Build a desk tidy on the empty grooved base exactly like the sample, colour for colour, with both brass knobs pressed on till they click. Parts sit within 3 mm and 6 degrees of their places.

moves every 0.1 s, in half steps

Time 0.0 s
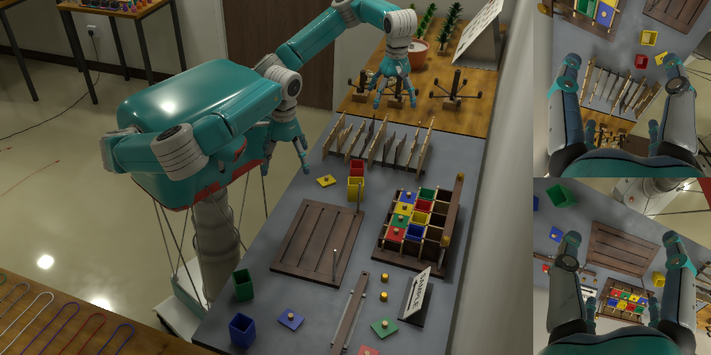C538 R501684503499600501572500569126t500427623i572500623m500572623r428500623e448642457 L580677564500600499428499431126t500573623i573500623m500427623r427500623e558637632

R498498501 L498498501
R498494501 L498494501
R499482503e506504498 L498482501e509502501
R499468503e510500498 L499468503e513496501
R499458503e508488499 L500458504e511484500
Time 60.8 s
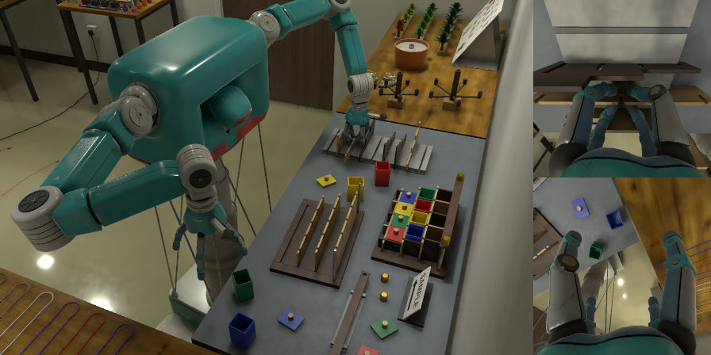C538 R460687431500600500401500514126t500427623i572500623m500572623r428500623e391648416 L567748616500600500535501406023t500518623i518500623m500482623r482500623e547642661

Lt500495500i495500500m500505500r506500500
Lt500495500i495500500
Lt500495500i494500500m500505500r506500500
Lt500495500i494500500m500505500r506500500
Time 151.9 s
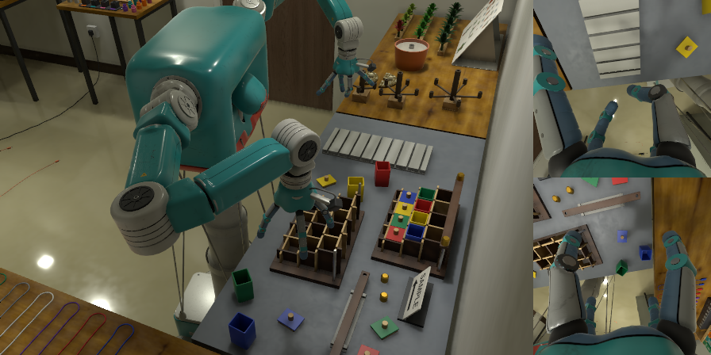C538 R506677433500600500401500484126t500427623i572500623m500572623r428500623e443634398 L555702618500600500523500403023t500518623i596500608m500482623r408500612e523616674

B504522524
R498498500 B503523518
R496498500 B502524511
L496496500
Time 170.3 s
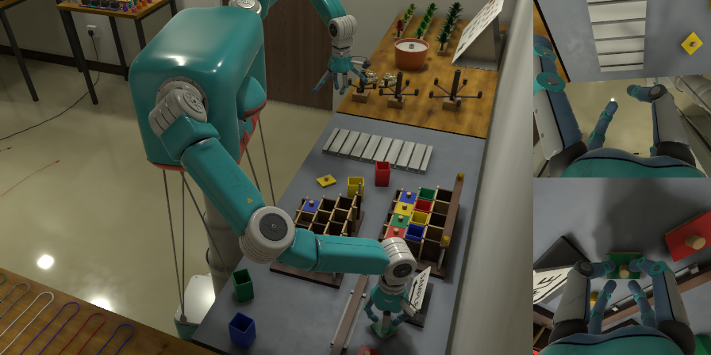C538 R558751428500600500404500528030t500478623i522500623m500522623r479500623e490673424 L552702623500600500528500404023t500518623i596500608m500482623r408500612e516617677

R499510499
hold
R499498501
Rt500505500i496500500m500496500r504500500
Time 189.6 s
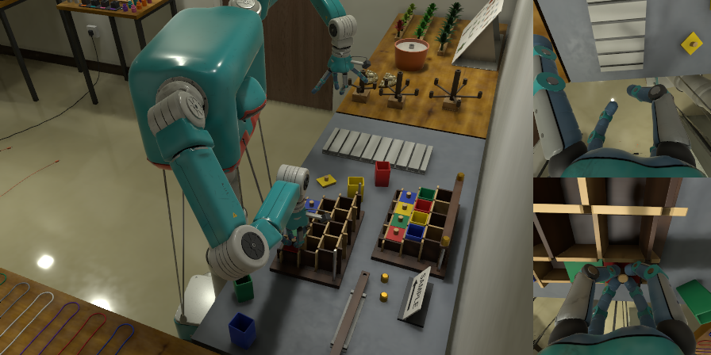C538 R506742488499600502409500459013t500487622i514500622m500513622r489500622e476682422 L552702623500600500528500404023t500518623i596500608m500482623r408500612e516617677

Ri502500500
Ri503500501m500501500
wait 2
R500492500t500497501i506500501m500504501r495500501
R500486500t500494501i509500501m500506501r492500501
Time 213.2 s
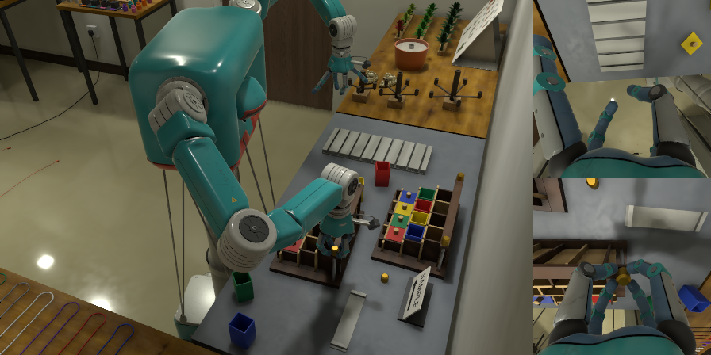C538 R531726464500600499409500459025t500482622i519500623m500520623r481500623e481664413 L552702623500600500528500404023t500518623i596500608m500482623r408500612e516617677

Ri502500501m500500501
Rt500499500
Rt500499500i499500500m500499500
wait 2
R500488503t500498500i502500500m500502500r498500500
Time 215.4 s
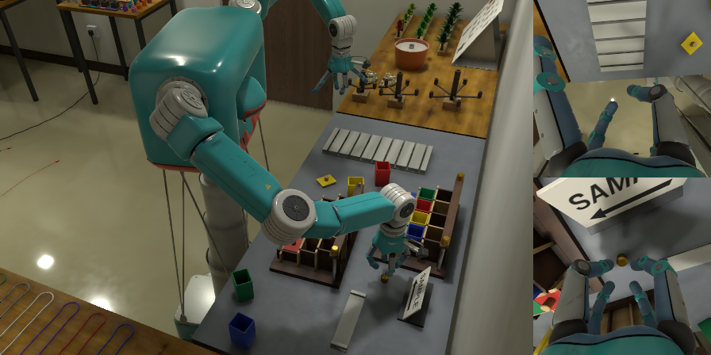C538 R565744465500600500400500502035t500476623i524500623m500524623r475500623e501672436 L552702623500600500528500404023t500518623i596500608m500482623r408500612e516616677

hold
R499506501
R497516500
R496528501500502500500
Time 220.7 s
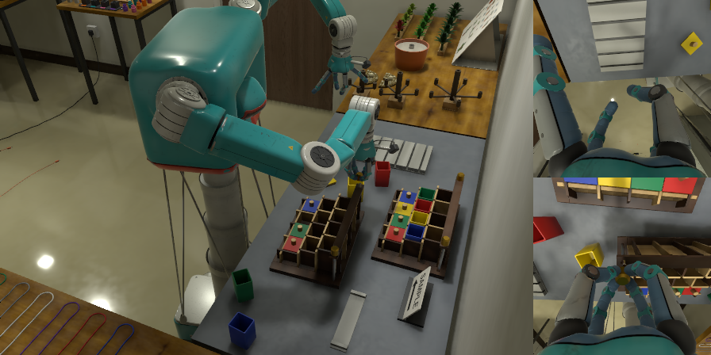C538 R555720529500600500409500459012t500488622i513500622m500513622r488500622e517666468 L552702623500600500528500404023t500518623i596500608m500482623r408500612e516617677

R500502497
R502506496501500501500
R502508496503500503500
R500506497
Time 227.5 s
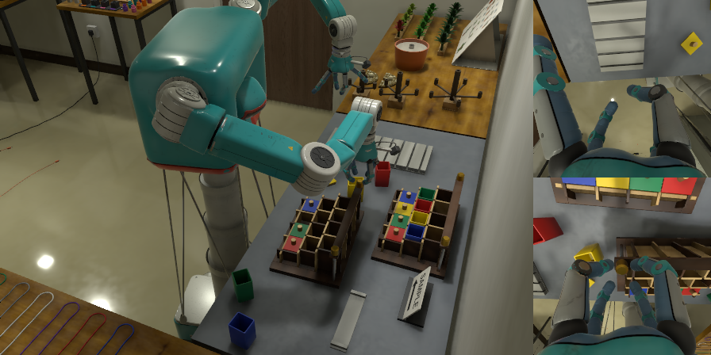C538 R555719528499600501409500459036t500476623i524500623m500525623r476500623e517665467 L552702623500600500528500404023t500518623i596500608m500482623r408500612e516617677

R486458477
R476464451
R465472428t500504500i496500500m500496500r505500500
R456480410t500505500r506500500
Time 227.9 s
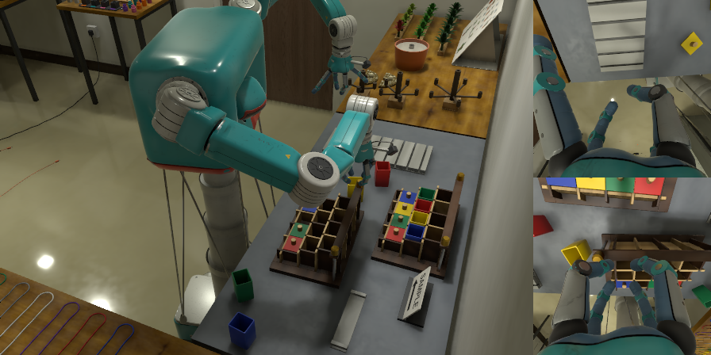C538 R550712516499600501409500459033t500477623i523500623m500524623r477500624e515664455 L552702623500600500528500404023t500518623i596500608m500482623r408500612e516617677

R452484400t500505500i496500500m500496500
R449484397t500503500i496500500m500495500e447502401
R449484397t500507497i489500496m500489496r512500495e440500405
R447484395t500501500i498500500m500497500r501500500
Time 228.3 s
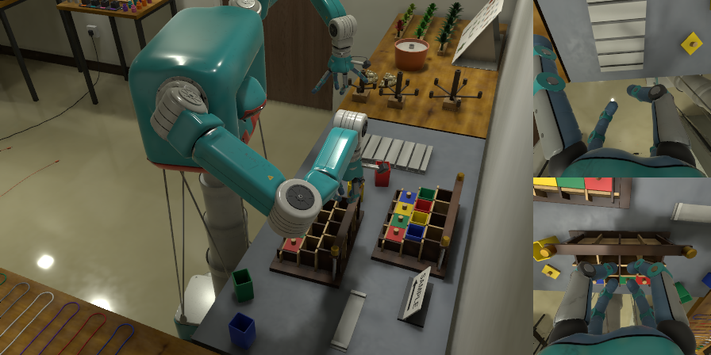C538 R540710496500600501409500459023t500482623i518500622m500518623r483500623e504664433 L552702623500600500528500404023t500518623i596500608m500482623r408500612e516616677

R447486395
R449484397m500503502
R449484397
R449484397
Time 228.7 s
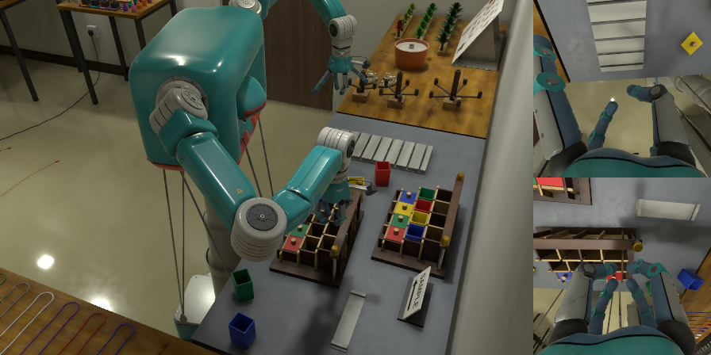C538 R529707473500600501409500459022t500482623i518500623m500517623r483500623e487658414 L552702623500600500528500404023t500518623i596500608m500482623r408500612e516616677

R449484397
R449484394
R449486397
R453486407499500501500
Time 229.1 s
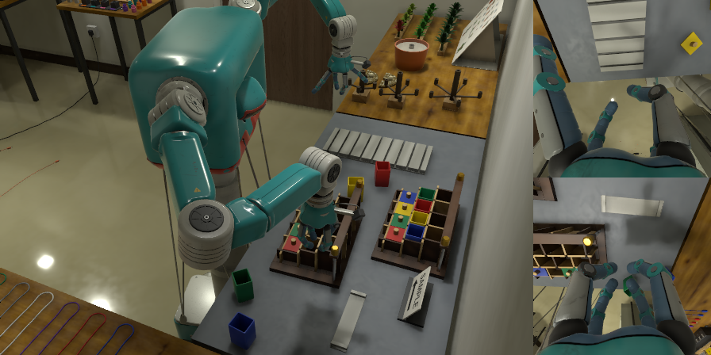C538 R517704447500600500409500459022t500482623i518500623m500518623r482500623e465647401 L552702623500600500528500404023t500518623i596500608m500482623r408500612e516616677

R458486415
R470490440
R481494463
R491496481
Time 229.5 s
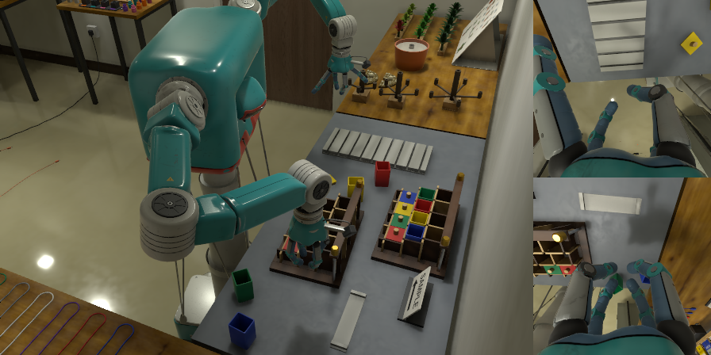C538 R512702435500600500409500459022t500482623i518500623m500518623r482500623e452637397 L552702623500600500528500404023t500518623i596500608m500482623r408500612e516616677

hold
hold
hold
B498500496
B493500483
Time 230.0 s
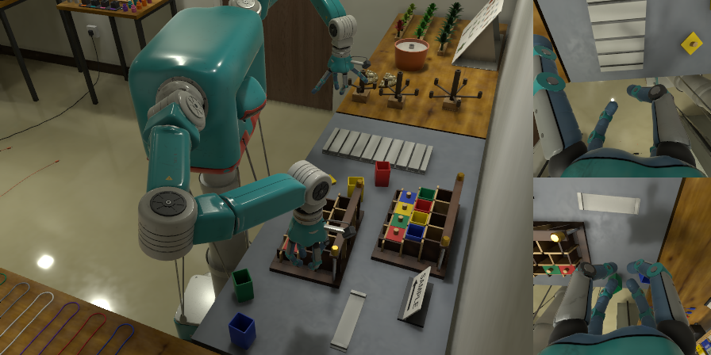C538 R512702435500600500409500459022t500482623i518500623m500518623r482500623e451636397 L552702623500600500528500404023t500518623i596500608m500482623r408500612e516616677

B487500465
R492496500 L494496500 B481500451
B478498441
R497498500 L501498499 B477497436
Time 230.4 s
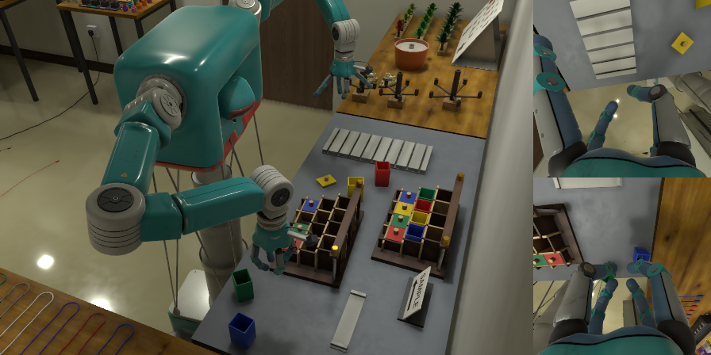C538 R494702432500600500405500468022t500482623i518500623m500518623r482500623e426636402 L553702615500600500518500402023t500518623i596500608m500482623r408500612e524617672

B479496435
B482495440
B488494454
L500498500 B495493470
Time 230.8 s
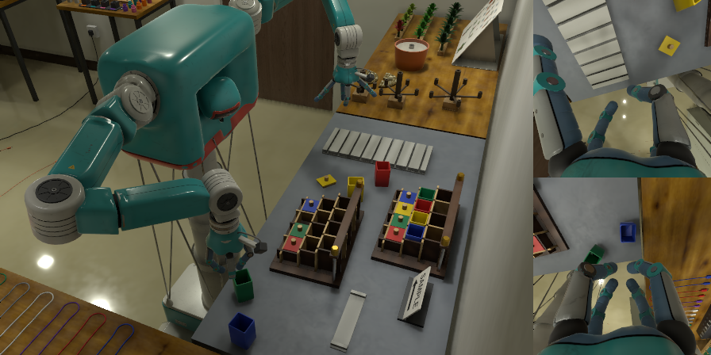C538 R468702431500600500402500483022t500482623i518500623m500518623r482500623e401636409 L554702602500600500504500400023t500518623i596500608m500482623r408500612e533617664

hold
R504498500 L501498503
L497498505
hold
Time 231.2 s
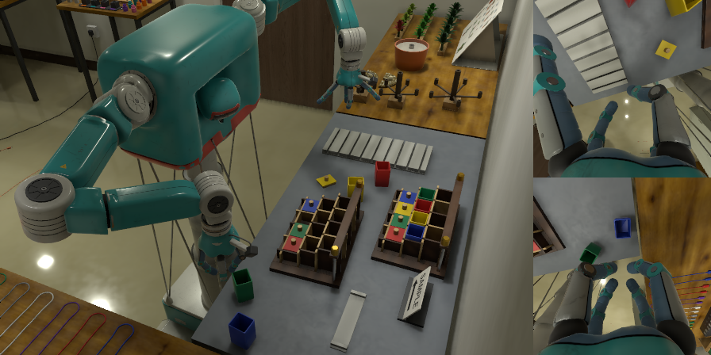C538 R466702430500600500401500485022t500482623i518500623m500518623r482500623e397636410 L555702600500600500501500400023t500518623i596500608m500482623r408500612e536616662

hold
hold
hold
hold
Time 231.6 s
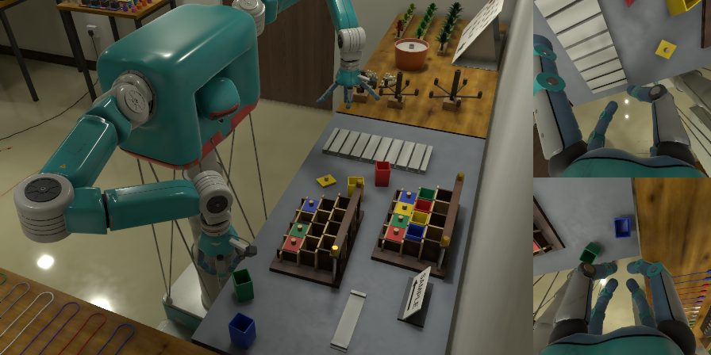C538 R465702430500600500401500485022t500482623i518500623m500518623r482500623e397636410 L555702599500600500501500400023t500518623i596500608m500482623r408500612e536617662

hold
B500500500 E503500
E521500
E550500
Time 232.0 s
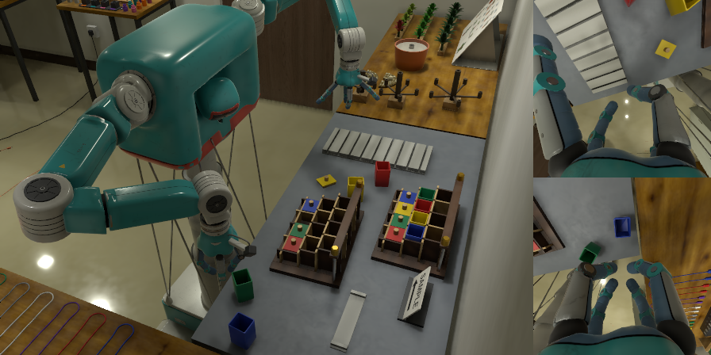C538 R465702430500600500401500485022t500482623i518500623m500518623r482500623e397636410 L555702599500600500501500400023t500518623i596500608m500482623r408500612e536617662

E579500
E592500
E583500
E555500
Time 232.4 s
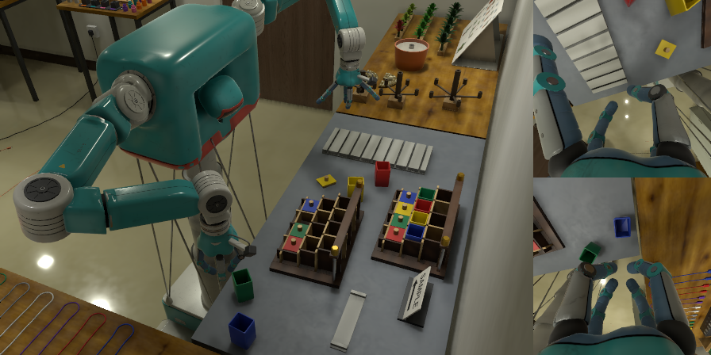C538 R465702430500600500401500485022t500482623i518500623m500518623r482500623e397636410 L555702599500600500501500400023t500518623i596500608m500482623r408500612e536617662

hold
hold
hold
hold
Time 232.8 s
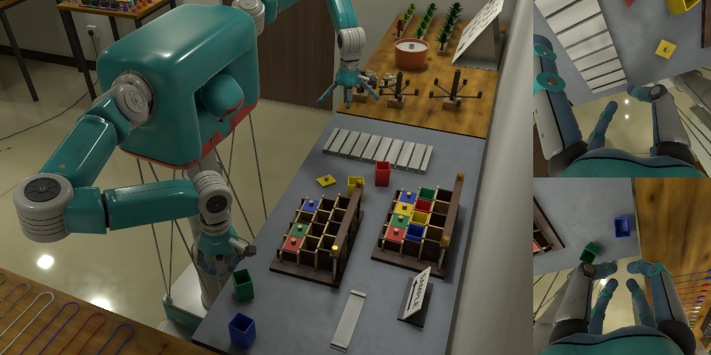C538 R465702430500600500401500485022t500482623i518500623m500518623r482500623e397636410 L555702599500600500501500400023t500518623i596500608m500482623r408500612e536617662

hold
hold
Lr497500497
Lt500508503i497500503m500492502r499500500
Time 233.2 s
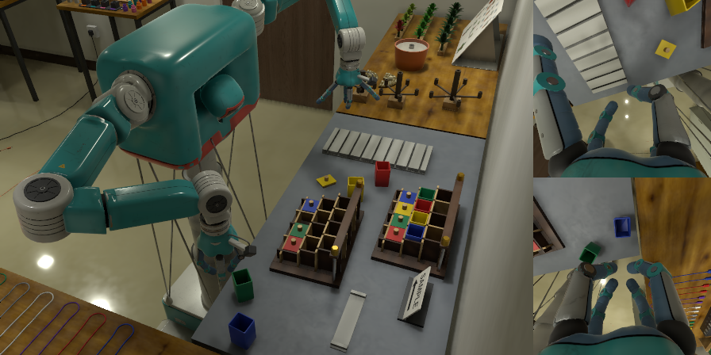C538 R465702430500600500401500485022t500482623i518500623m500518623r482500623e397636410 L555702599500600500501500400023t500518623i596500608m500482623r408500612e536617662

Lt500525506i490500508m500475505r507500505
Lt500540504i481500513m500457503r515500509
Lt500546497i479500512m500453498r518500510
Lm500466495r514500507
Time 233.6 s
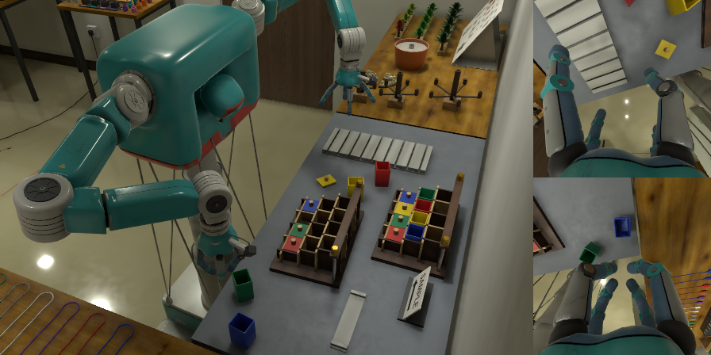C538 R465702430500600500401500485022t500482623i518500623m500518623r482500623e397636410 L555702599500600500501500400097t500555628i581500619m500446628r420500620e536617662

Li492500504
Lt500506498
hold
Lt500496500i495500500m500503499r505500500
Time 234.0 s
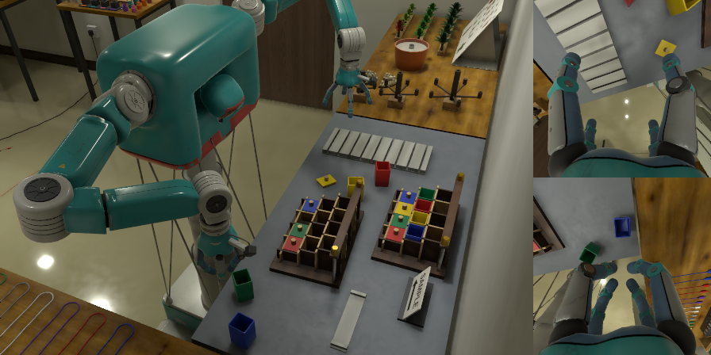C538 R465702430500600500401500485022t500482623i518500623m500518623r482500623e397636410 L555702599500600500501500400126t500573623i574500623m500428624r427500623e536617662

L496504498t500487500i487500500m500511499r513500500
L494512494500502500500
L492526488500504500500t500490500i489500500m500510500r511500500
L491536482500506500500t500494500i489500500m500511500r511500500
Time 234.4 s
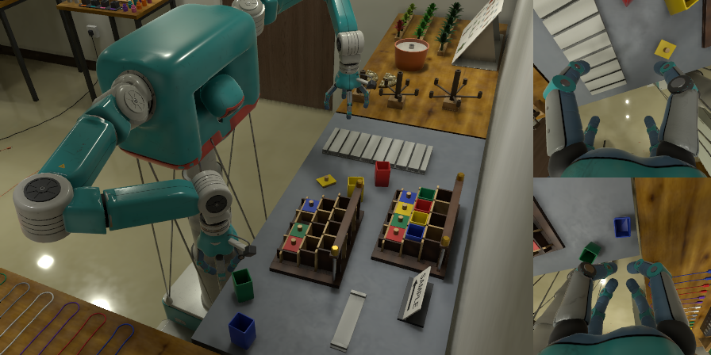C538 R465702430500600500401500485022t500482623i518500623m500518623r482500623e397636410 L554705598500600500499500400107t500560624i560500623m500439623r440500623e538618660

L487546480500506500500t500495500i488500500m500512500r512500500
L485550476500508500500t500495500i489500500m500511500r512500500
L483550473500510500500t500494500i489500500m500511500r512500500
L481548470499510498500t500493500i488500500m500512500r512500500
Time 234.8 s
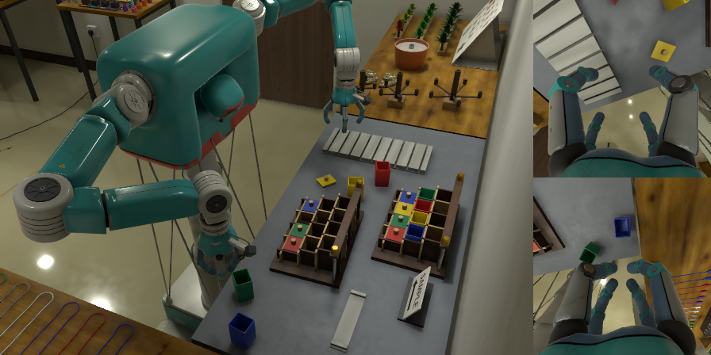C538 R465702430500600500401500485022t500482623i518500623m500518623r482500623e397636410 L551716593499600500493500400088t500553624i548500623m500452623r453500623e543625654

L477544465499510498500t500492500i488500500m500512500r512500500
L475540461500512500500t500492500i488500500m500512500r512500500
L477538460500512500500t500491500i488500500m500512500r512500500e525536453
L476538459500512500500t500490500i488500500m500512500r512500500e523534454
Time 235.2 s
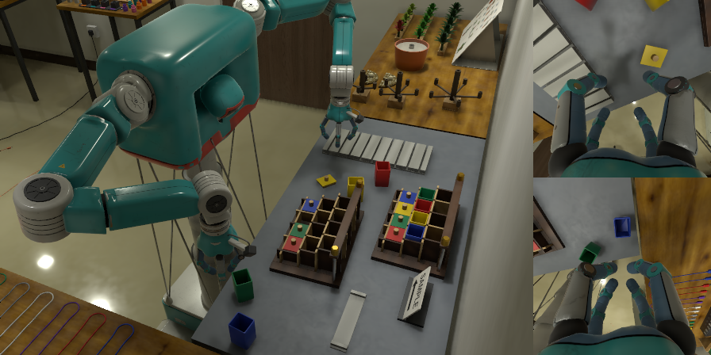C538 R465702430500600500401500485022t500482623i518500623m500518623r482500623e397636410 L547725585500600500486500401068t500545624i536500623m500464623r465500623e549634645

L476536459499514498500t500488500i487500500m500513500r511500500e519536452
L474536460500514500500t500487500i494500500m500506500r506500500
L476536459500512500500t500487500i494500500m500506500r505500500
L476536459500512500500t500495499i493500498m500507498r507500498
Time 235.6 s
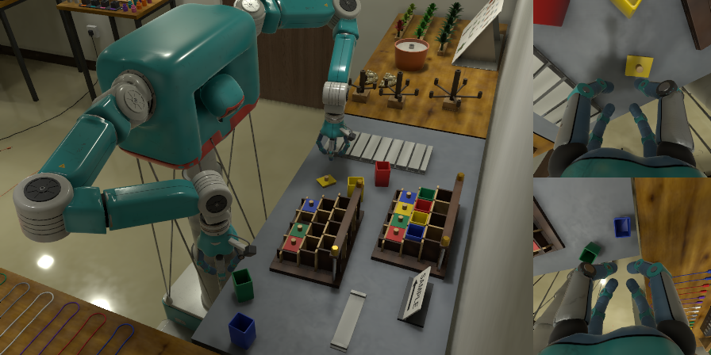C538 R465702430500600500401500485022t500482623i518500623m500518623r482500623e397636410 L541734575500600500475500403040t500529624i524500624m500476624r476500623e553642635

L476532463499512498500t500487494i478500490m500522490r521500490
L479526468499510498500t500496499i496500499m500504499r504500499
L486518478498508501500t500487495i487500493m500513493r513500493
L491512487500506500500t500503503i511500505m500489505r489500505
